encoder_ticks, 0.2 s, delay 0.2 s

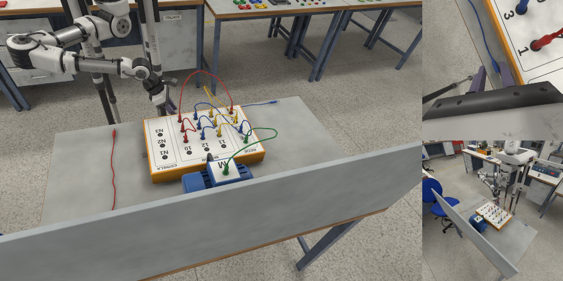R joints 57 94 -100 140 82 -53 6, 565 167 45, 10 45 -89, 98 -21 0, 30. Torso joints 607. Base. Camera 1361 56 746, -63 23 -74, 29 96 5
2692,3118,910,3638,2980,1443,2121,30,607,0,0,2048

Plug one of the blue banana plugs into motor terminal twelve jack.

2687,3102,882,3625,2955,1450,2110,25,607,0,0,2048
